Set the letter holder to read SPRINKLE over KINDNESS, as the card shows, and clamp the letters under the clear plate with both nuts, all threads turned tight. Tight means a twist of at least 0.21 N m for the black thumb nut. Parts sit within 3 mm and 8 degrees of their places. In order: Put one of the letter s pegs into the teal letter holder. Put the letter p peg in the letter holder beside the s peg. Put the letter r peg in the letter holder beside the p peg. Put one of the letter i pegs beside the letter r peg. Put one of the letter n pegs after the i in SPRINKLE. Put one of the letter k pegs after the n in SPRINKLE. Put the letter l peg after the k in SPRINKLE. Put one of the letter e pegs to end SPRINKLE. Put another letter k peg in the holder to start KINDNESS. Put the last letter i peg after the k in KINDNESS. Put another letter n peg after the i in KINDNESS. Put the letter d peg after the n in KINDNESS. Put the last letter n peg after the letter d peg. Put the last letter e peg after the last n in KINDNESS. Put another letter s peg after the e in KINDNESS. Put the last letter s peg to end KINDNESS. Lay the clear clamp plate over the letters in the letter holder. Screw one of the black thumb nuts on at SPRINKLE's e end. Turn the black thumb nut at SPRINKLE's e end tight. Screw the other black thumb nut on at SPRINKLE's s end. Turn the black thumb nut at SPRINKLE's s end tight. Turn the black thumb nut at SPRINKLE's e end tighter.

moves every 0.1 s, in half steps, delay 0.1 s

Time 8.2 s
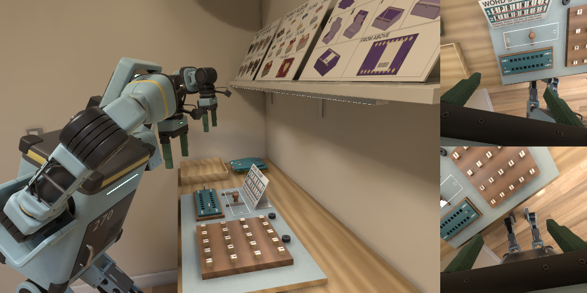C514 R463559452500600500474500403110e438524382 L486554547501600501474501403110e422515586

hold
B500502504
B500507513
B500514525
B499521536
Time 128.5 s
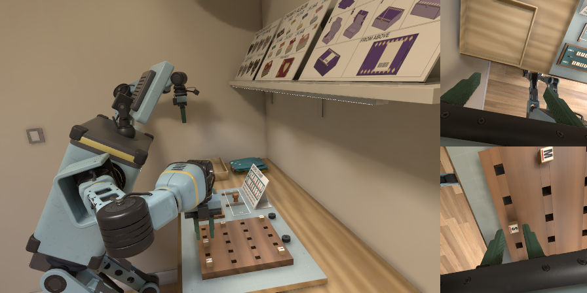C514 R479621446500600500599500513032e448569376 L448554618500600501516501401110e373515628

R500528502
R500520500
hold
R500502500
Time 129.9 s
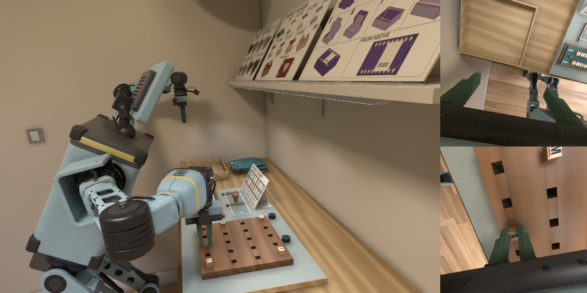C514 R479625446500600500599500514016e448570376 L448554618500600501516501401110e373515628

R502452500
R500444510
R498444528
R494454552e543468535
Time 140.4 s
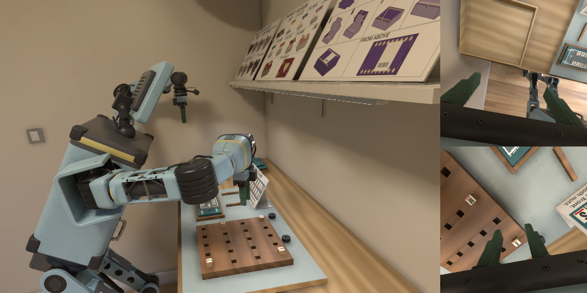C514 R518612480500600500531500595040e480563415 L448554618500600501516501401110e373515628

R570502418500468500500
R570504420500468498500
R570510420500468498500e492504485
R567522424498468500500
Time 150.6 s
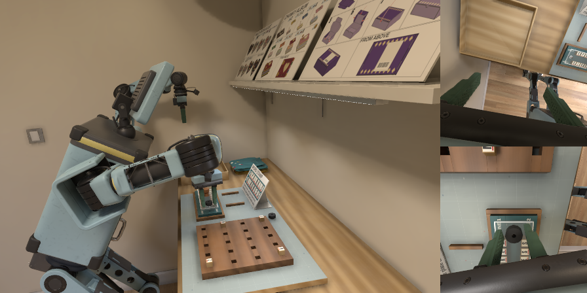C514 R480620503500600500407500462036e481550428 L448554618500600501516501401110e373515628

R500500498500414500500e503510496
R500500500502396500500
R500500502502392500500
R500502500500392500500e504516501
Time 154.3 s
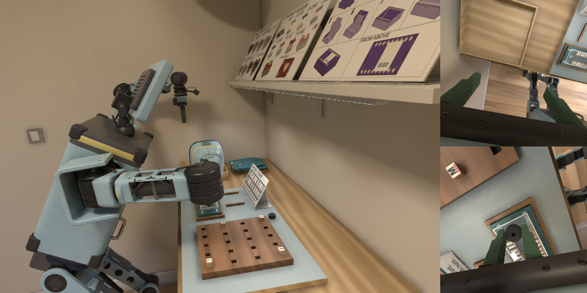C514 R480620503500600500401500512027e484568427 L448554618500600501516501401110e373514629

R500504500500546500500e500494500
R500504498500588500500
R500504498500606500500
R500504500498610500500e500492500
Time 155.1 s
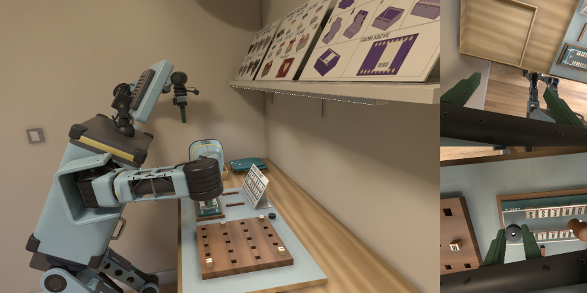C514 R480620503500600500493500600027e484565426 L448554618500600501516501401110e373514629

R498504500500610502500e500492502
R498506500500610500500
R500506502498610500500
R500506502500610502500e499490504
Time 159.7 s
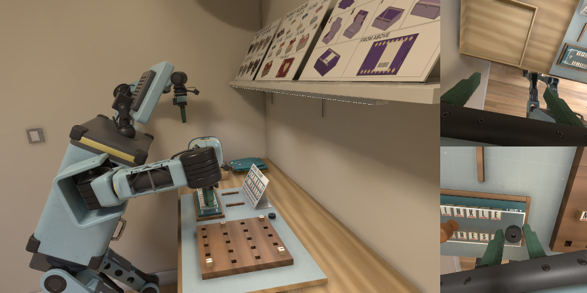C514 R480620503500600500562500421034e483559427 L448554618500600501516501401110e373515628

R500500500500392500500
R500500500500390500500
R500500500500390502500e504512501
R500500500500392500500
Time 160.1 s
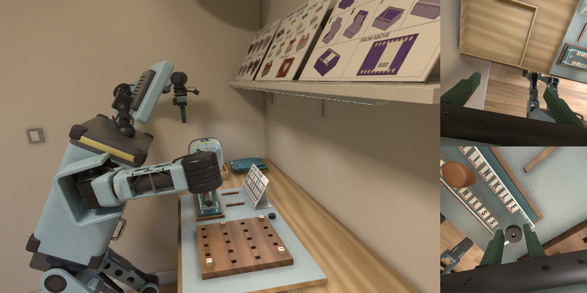C514 R480620503500600500600500493034e483561427 L448554618500600501516501401110e373514629

R500500500502392500500e500504498
R500500500500390500500
R500498500500390500500
R500500502500392500500e502510500
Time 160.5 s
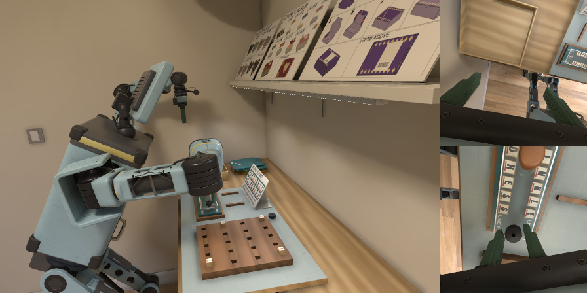C514 R480620503500600500579500561034e483562426 L448554618500600501516501401110e373515628

R500500500502392500500
R500500500502390500500e500508498
R500500500500390500500
R500500500500392498500
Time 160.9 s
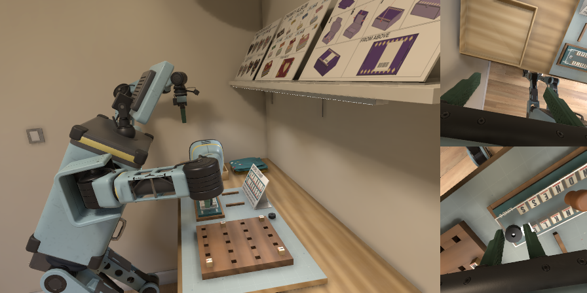C514 R480620503500600500508500600034e484565426 L448554618500600501516501401110e373515628

R500500500500392500500e500504498
R500500500500390500500
R500500500502390500500
R500500500502392500500
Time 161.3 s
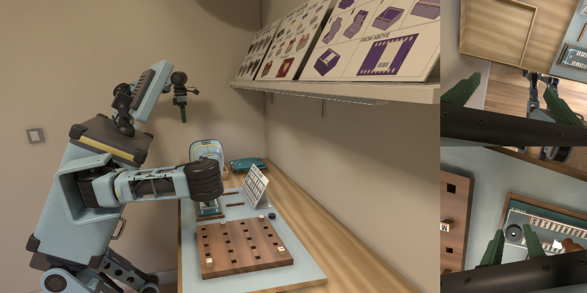C514 R480620503500600500432500573034e484566427 L448554618500600501516501401110e373514629

R500498500500400500500e502504502
R500500500500436500500
hold
hold
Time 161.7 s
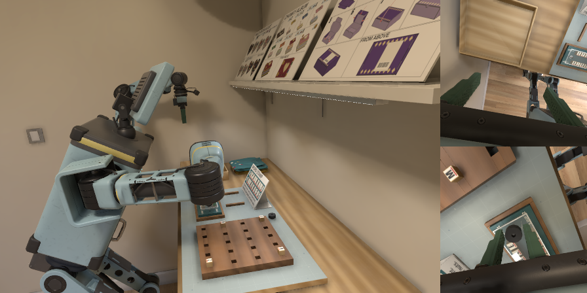C514 R480620503500600500401500512034e484568426 L448554618500600501516501401110e373515628

R500502500500500500489
hold
R500500500
hold
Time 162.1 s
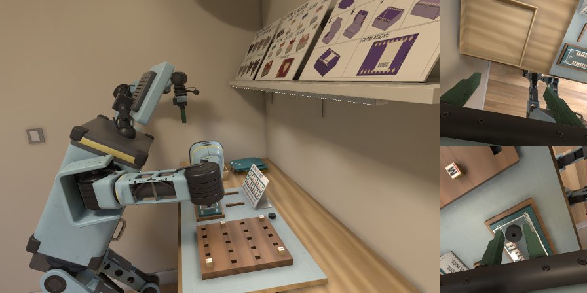C514 R480620503500600500401500512034e484568426 L448554618500600501516501401110e373515628

hold
hold
hold
hold
R500500500500508500500
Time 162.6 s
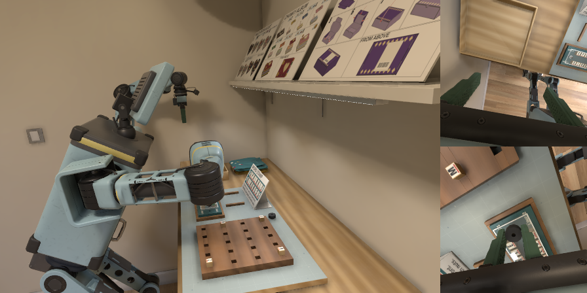C514 R480620503500600500401500512026e484568426 L448554618500600501516501401110e373515628

R500500500500546500495
R500500500498588500500e499490504
R500500500498606500500
R500500500500608500500e498488498
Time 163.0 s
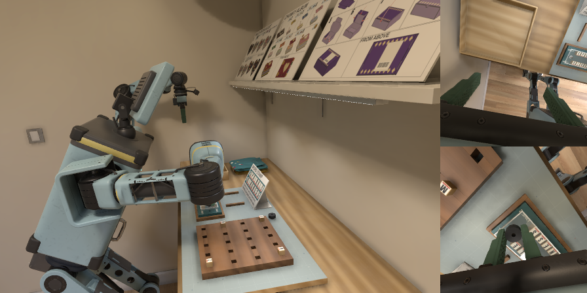C514 R480620503500600500416500554026e484567426 L448554618500600501516501401110e373514628

R500500500500608500500
R500500500498610500500
R500500500498610500500e499488504
R500500500500610500500
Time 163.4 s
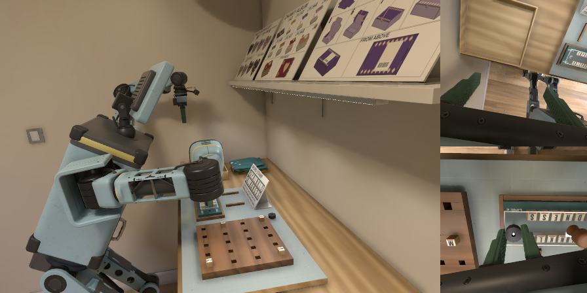C514 R480620503500600500484500599026e484565426 L448554618500600501516501401110e373515628

R500500500500610500500
R500500500498608500500e500490502
R500500500498608500500
R500500500500610502500e500486502
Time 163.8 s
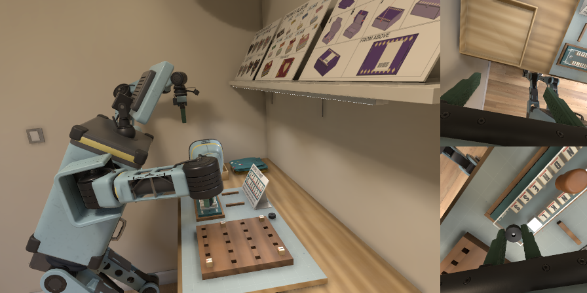C514 R480620503500600500553500585026e484564426 L448554618500600501516501401110e373515628

R500500500500610502500
R500500500500610500500
R500500500498608500500e499490504
R500500500500608502500
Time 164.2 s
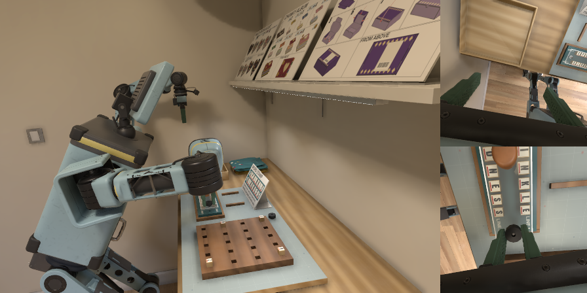C514 R480620503500600500600499507026e483561427 L448554618500600501516501401110e373515628

R500500500500610500500e497486504
R500500500500610500500
R500500500500610500500
R500500500500610500500e497486504
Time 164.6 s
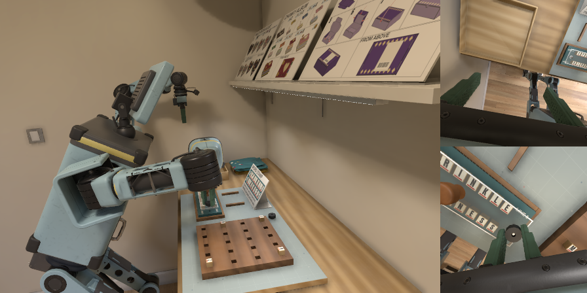C514 R480620503500600500579500439026e483559427 L448554618500600501516501401110e373515628

R500500500500608500500
R500500500500608500500e497486506
R500500500500610500500
R500500500500610502500e497486506
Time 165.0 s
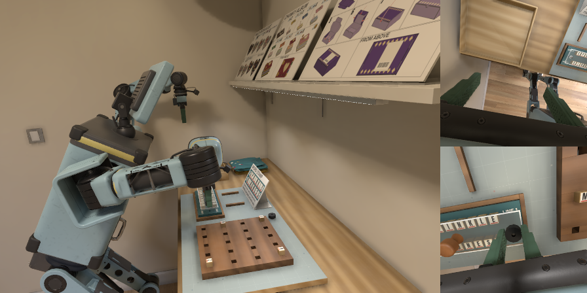C514 R480620503500600500498500400026e482556427 L448554618500600501516501401110e373515628

R500500500498608502500
R500500500498608500500e497484506
R500500500498610500500
R500500500500602500500e495482503
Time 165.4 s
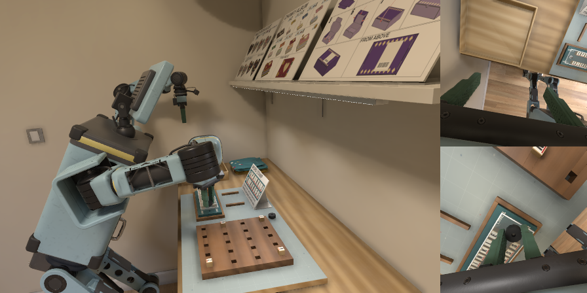C514 R480620503500600500425500434026e482552428 L448554618500600501516501401110e373515628

R500500500500564500500
hold
hold
hold
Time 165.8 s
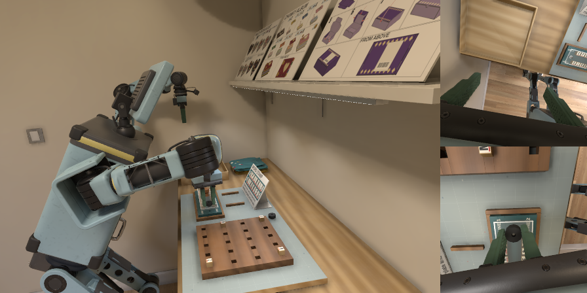C514 R480620503500600500405500468026e481551428 L448554618500600501516501401110e373514628

R500500498500500500510
R500500498500500500508
hold
hold
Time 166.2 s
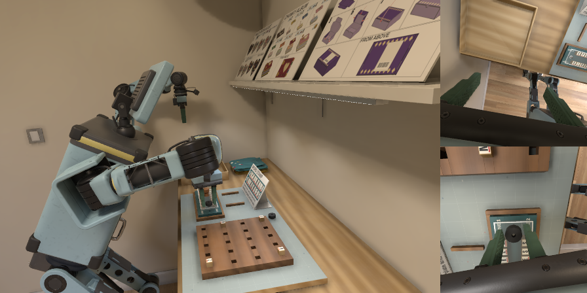C514 R480620503500600500405500468034e481551428 L448554618500600501516501401110e373514628

R500500502500474500500
R500500502500430500500
R500500500500402500500e503512496
R502500500500394500500
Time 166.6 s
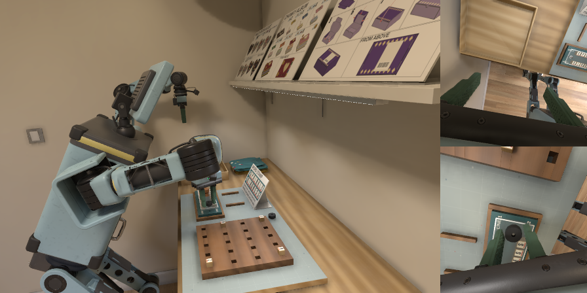C514 R480620503500600500422500437034e481552428 L448554618500600501516501401110e373514628

R500500500500390500500
R500500500502390500500e503514496
R500500500500392500500
R500500500500392500500
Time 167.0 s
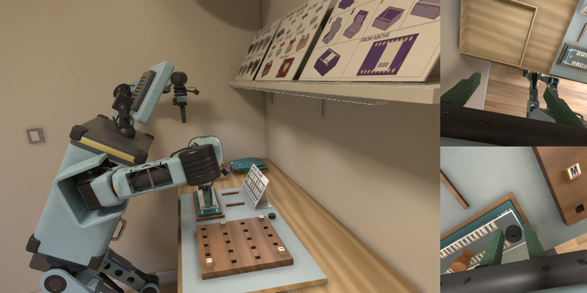C514 R480620503500600500504500400034e482556427 L448554618500600501516501401110e373515628

R500502500500390500500e502510500
R500500500500390500500
R500498500500392500500
R500500500500392500500e502512498
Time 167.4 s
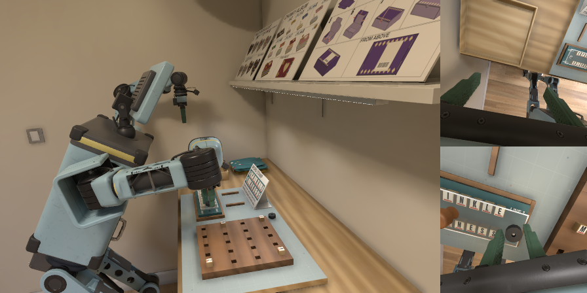C514 R480620503500600500576500436034e483559427 L448554618500600501516501401110e373515628

R500500500500390500500
R500500500500390500500
R500502500500392500500e501508496
R500500500500392500500
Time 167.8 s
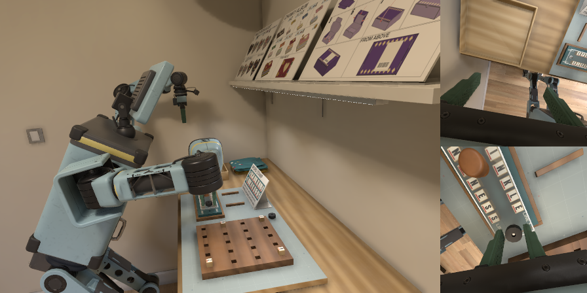C514 R480620503500600500599500513034e483561427 L448554618500600501516501401110e373515628

R500500500500392500500
R500500500500390500500e502510502
R500500500500390500500
R500498500500392500500e500504498
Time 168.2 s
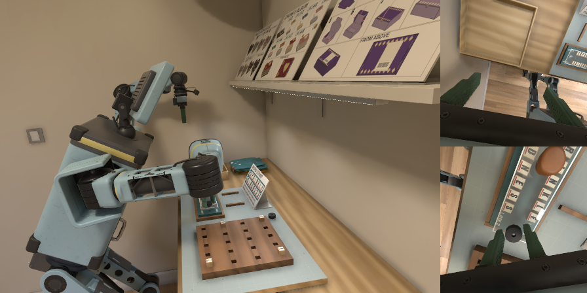C514 R480620503500600500557500582034e484564427 L448554618500600501516501401110e373515628

R500500500502392500500
R500502500502390500500
R500502500500390500500e502510502
R500500502500390500500
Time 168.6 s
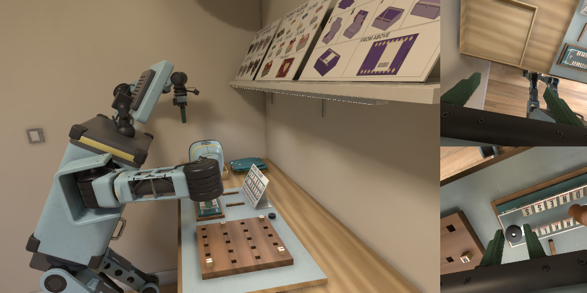C514 R480620503500600500477500597034e484566426 L448554618500600501516501401110e373514629

R500500500500392500500e501506504
R500500500500392500500
R500500500500390500500e500504498
R500498500502390500500
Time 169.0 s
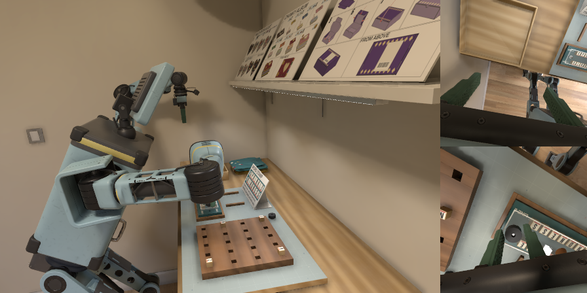C514 R480620503500600500413500549034e484567427 L448554618500600501516501401110e373515628

R500500500502416500500
R500502500500460500500
hold
hold
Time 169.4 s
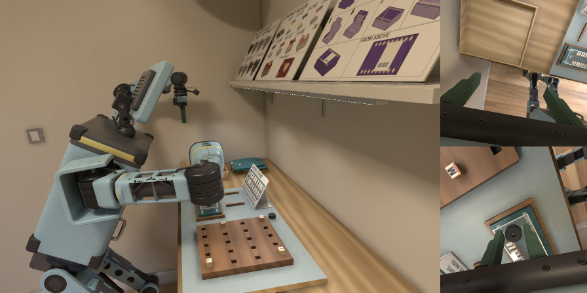C514 R480620503500600500401500512034e484568427 L448554618500600501516501401110e373514629

R500500500500502500488
hold
hold
hold
R500500500500524500495
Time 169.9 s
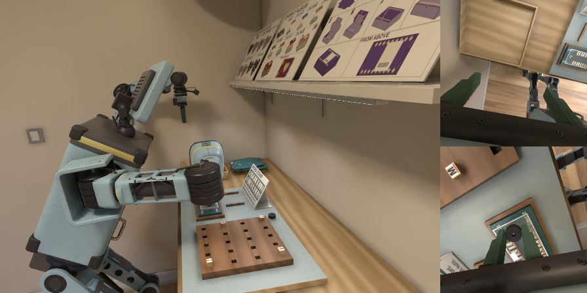C514 R480620503500600500401500513027e484568427 L448554618500600501516501401110e373514629

R500500500500568500500e500494502
R500500500500600500500
R500500500500608500500e498486498
R500500500500608500500
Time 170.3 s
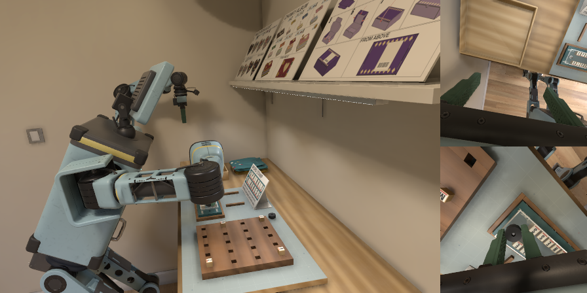C514 R480620503500600500422500563027e484567426 L448554618500600501516501401110e373515628

R500500500498610500500
R500500500498610500500
R500500500500608500500e498488498
R500500500500610500500
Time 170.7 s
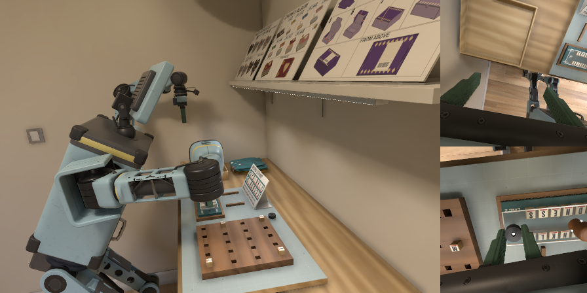C514 R480620503500600500494500600027e484565426 L448554618500600501516501401110e373514628

R500500500500610500500
R500500500500610500500e499492504
R500500502500608500500
R500500502500608500500e500484502
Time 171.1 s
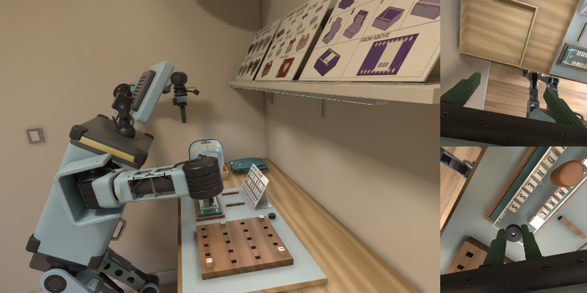C514 R480620503500600500570500572027e483563426 L448554618500600501516501401110e374515628

R500500502500610502500
R500500502500610502500
R500500502500610500500e499492504
R500500502498608500500
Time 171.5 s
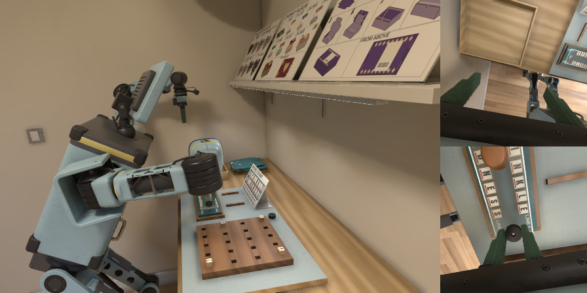C514 R480620503500600500600500496027e483561426 L448554618500600501516501401110e373514629

R500500502500608500500e498486502
R502500502500610500500
R502500500500610500500e498490500
R502500500500610500500
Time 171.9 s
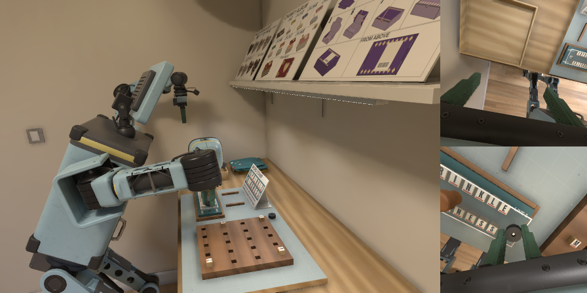C514 R480620503500600500572500431027e483559427 L448554618500600501516501401110e373515628

R502500500500610500500e496482499
R502500500500608500500
R502502500500608500500
R502502500498610500500e498486502
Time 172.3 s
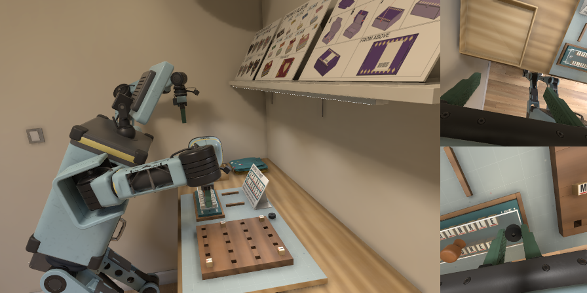C514 R480620503500600500488500401027e482556427 L448554618500600501516501401110e373515628

R502502500498610500500
R502502498498610500500
R502500498498610500500e495480503
R502500498498584500500
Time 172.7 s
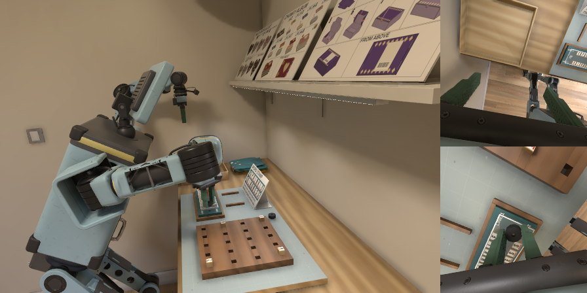C514 R480620503500600500418500443027e481552428 L448554618500600501516501401110e373515628

R500500498498540500500
hold
hold
hold
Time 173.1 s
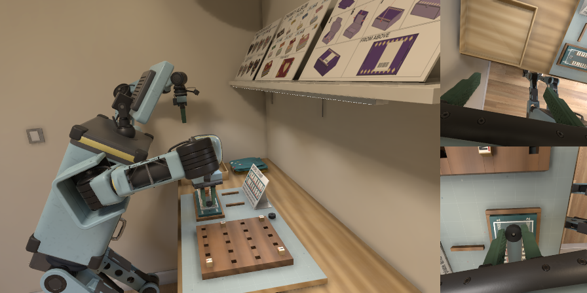C514 R480620503500600500405500468027e481551428 L448554618500600501516501401110e373514628

R500500498500500500510
R500500498500500500508
hold
hold
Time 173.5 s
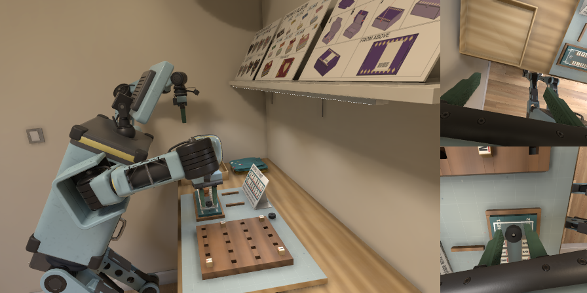C514 R480620503500600500405500468037e481551427 L448554618500600501516501401110e373514628

R500500502500474500500
R500500502500430500500
R500500500500400500500e504514503
R500500500500392500500
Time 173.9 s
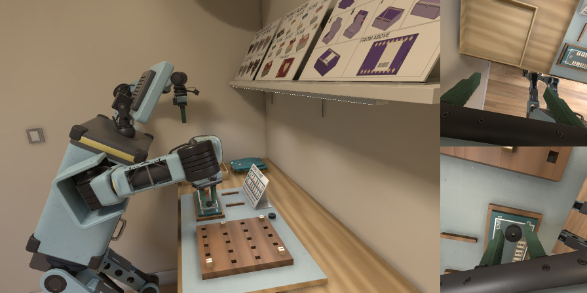C514 R480620503500600500429500430035e482553427 L448554618500600501516501401110e373515628

R500500500500392500500
R500500500502392500500e502512500
R500502500502390500500
R500500500500390500500
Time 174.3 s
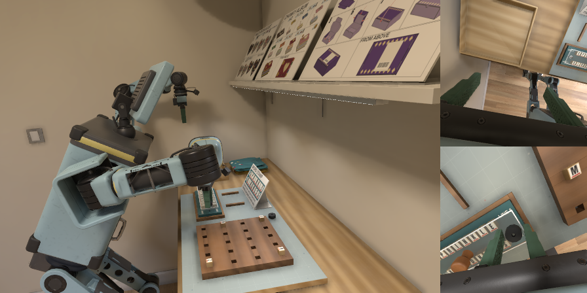C514 R480621503500600500504500400035e482557427 L448554618500600501516501401110e373515628

R500500500500390500500e502510498
R500500500500392500500
R500500500500392500500
R500500500500392500500e502512498
